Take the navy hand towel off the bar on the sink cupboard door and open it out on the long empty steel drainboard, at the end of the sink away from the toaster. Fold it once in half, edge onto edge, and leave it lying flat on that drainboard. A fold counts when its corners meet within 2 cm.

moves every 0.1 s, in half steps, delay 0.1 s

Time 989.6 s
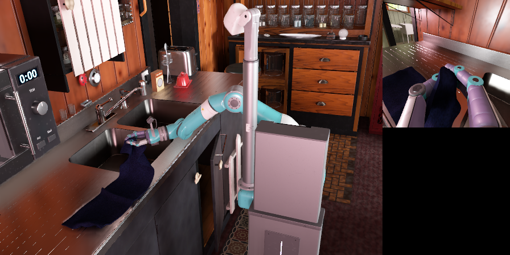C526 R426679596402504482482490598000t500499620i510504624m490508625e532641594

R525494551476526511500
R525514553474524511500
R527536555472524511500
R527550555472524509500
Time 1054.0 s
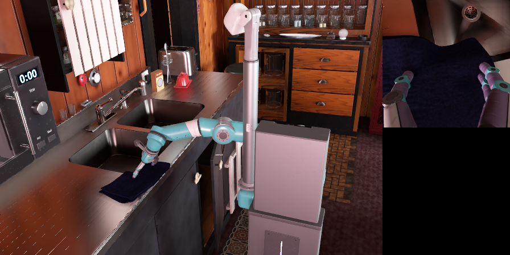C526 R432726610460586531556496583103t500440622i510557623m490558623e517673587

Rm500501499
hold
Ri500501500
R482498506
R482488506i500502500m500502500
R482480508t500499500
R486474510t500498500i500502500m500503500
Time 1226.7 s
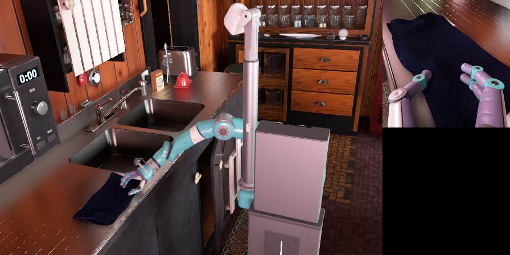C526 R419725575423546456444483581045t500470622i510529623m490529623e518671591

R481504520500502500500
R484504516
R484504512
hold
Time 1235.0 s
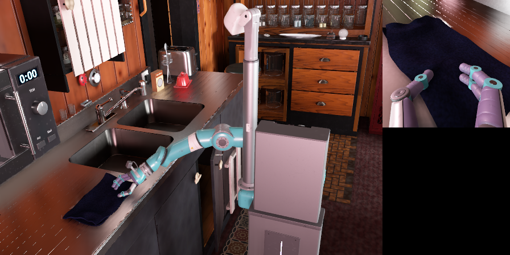C526 R411725572417543465454483587040t500472622i510527623m490527623e516680586

Rm500498500
R480504499
R480498499
R482490500498498500500t500498500m500499499
R484478502t500498500m500500499
R486468502496498502500t500496500i500504500m500504500
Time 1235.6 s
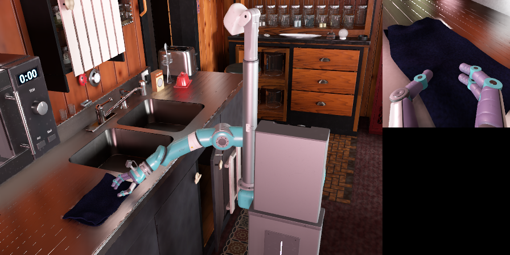C526 R411723572417543464454483587041t500471622i510527623m490526623e516678586

R488460498490496504500t500497500m500505500
R490456494482494508500t500497500i500505500m500506500
R492454492476494509500t500496500i500506500m500506500
R494454492474496511500i500504500
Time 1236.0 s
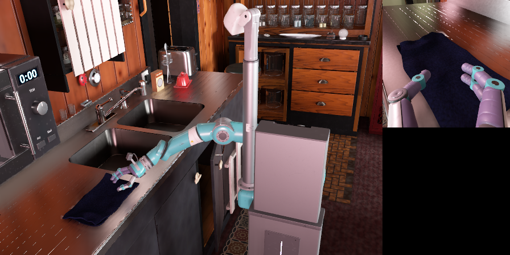C526 R412713570416534457452491587050t500467622i510532623m490531623e517672588

R494462492476496509500t500495500i500505500m500505500
R494474494482496508500
R492488498
hold
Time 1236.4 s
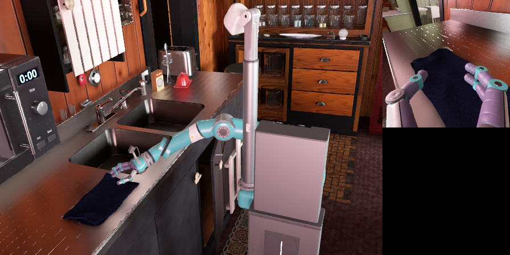C526 R413707568416524452450499587059t500463622i510536623m490536623e517670588

hold
hold
R486482504498500500500t500497500i500504500m500504500
R482458506498502502500t500496500
R480430507498506504500t500491500i500509500m500509500
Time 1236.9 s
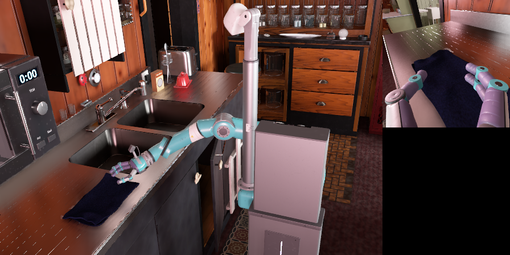C526 R412704568415523452451500587062t500461622i510538623m490538623e518668588

R478412507498506504500t500497500i500503500m500503500
R478402509498506504500t500490500i500510500m500510500
R476400509498506504500t500498500i500503500m500503500
R474400509498508504500t500490500i500510500m500510500
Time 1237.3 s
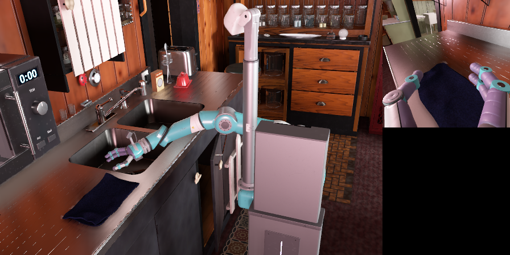C526 R410685570413520456455499589078t500453623i510546623m490546623e520660588

R474404507498508504500t500495500i500502500m500502500
R476420507498506504500t500491500i500509500m500509500
R478440507498504504500t500489500i500510500m500512500
R478466505i500510500m500510500
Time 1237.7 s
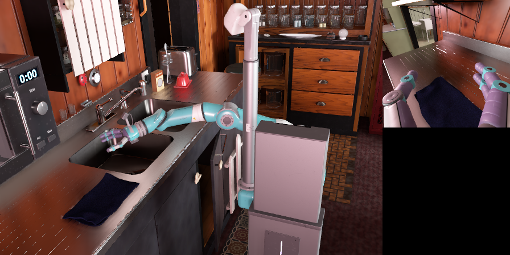C526 R409667571410517460459499591094t500445623i510553623m490553623e521657587

Ri500506500m500506500
hold
hold
hold
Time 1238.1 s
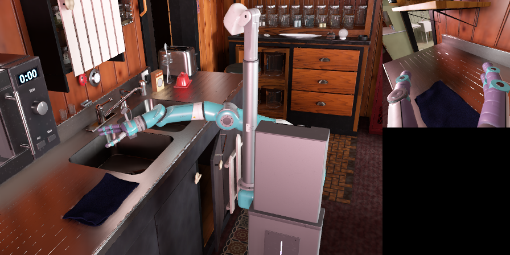C526 R408664571410516460460499592106t500437623i510562623m490562623e521658587

hold
hold
R482498504
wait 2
R484520502502498498500t500503500i500496500m500496500
R486546502506496496500t500502501i500498501m500498501
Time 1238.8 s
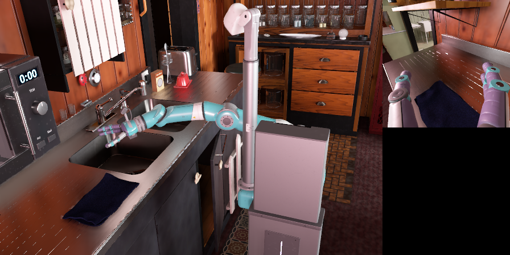C526 R408664571410516460460499592106t500437623i510562623m490562623e521658587

R486576502512494494500t500507503i500495502m500495502
R488596502516492494500t500506499i500495499m500495499
R492608500516492492500t500509499i500490499m500490499
R492610500516492492500t500506498
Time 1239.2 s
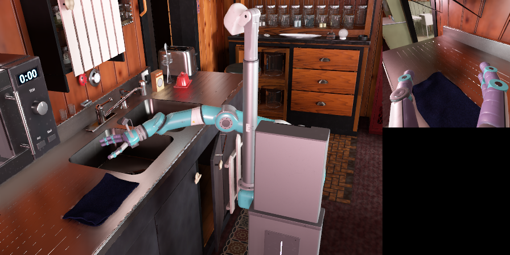C526 R409682571412523458456493589096t500445624i510555624m490555624e519662587

R492612500516492492500t500507499i500491499m500491499
R492612500516492492500t500506499i500489499m500489499
R490606500516492492500t500507500i500489500m500489500
R490598498514492492500t500507500i500488500m500488500
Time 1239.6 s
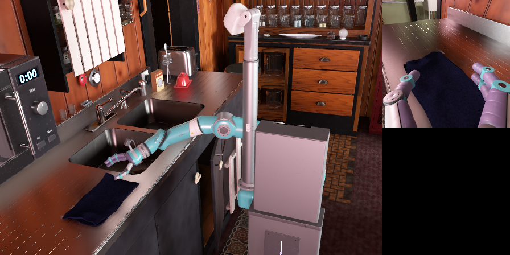C526 R410705570416533457450485585076t500453623i510543623m490543623e517672588

R486580496510494492500t500507500i500488500m500487500
R484560494508496492500t500507500i500488500m500488500
R482542496504498494500t500508500i500490500m500490500
R480532499502498496500t500508500i500495500m500495500
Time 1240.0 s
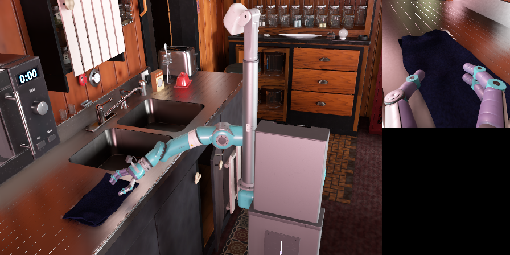C526 R411720568419540457446481582054t500461623i510529623m490529623e516681587

R480526501t500508500i500496500m500496500
R480522501t500510500
R480518503t500503499i500495499m500495499
R480514503t500503500i500499500m500499500
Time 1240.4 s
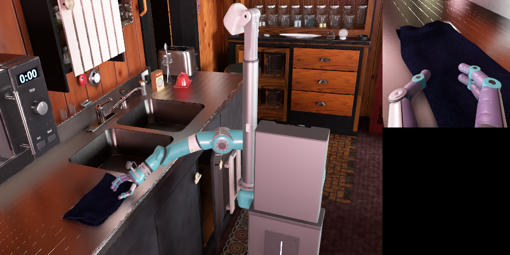C526 R411725568420541456446481582040t500471623i510525623m490525623e516685587

Rt500504499i500498500m500498500
Rt500509498i500495499m500495499
Rt500512497i500491498m500491498
Rt500509498i500493498
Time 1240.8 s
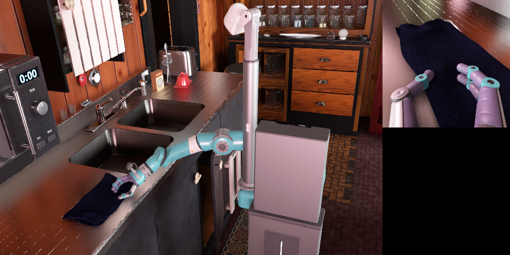C526 R411726568420541456446481582030t500477621i510521622m490522623e516685587

Rt500504500i500497500m500495500
Rt500500501
hold
Rt500499501i500500501
R480506501t500498501m500499500
R486506504
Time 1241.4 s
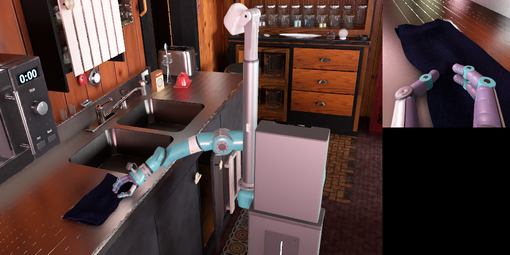C526 R411726568420541457446481582021t500482621i510516622m490518623e516685587

R494506504
R502506506500498498500
R508506506
R512506508i500501500
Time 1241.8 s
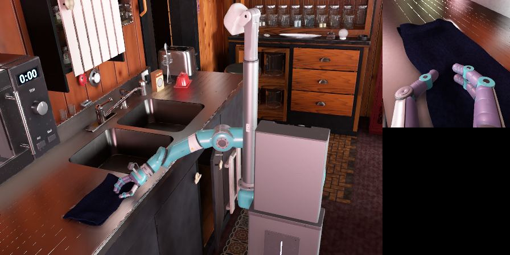C526 R414726569420541456445481581022t500481622i510516623m490518623e516678588

R516504508
R516504506500498498500
R518506506m500499500
R518506506
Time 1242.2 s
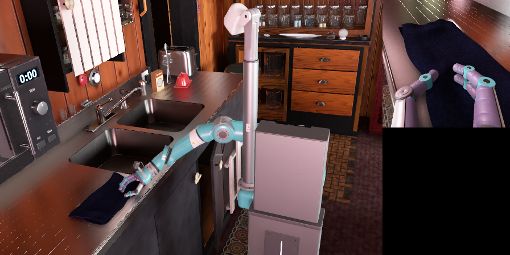C526 R419726570421542456445481581023t500480622i510517623m490518623e517670588

R520504507
R520504507
R516504506500498498500
R512506506
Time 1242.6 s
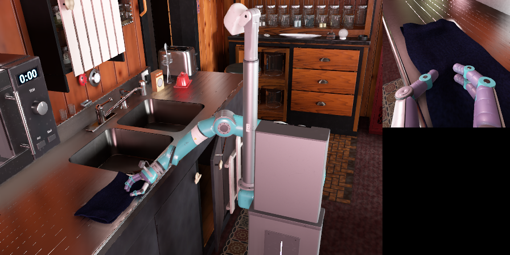C526 R425726570421542455444481581023t500480622i510517623m490519623e519665589

R508506506
hold
hold
hold
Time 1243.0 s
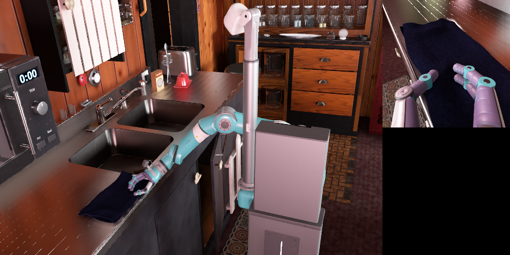C526 R427726571421542455444481581023t500480622i510517623m490519623e519663590

R492498502
R490492502t500499500
R484484504t500498500i500502500m500501500
R476480505498502500500t500497500i500504500m500503500
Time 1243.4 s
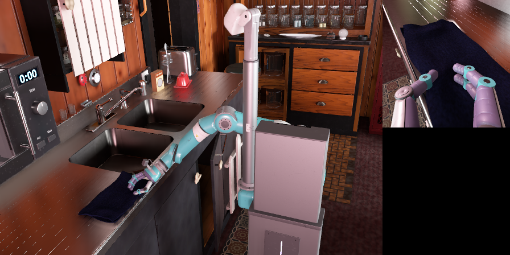C526 R426724571421542455444481581024t500479622i510517623m490518623e520662590

R460484509498506498500t500494500i500508500m500508500
R446492509498508498500t500496500i500506500m500505500
R444500509500506498500t500495500i500506500m500506500
R452506509500506498500
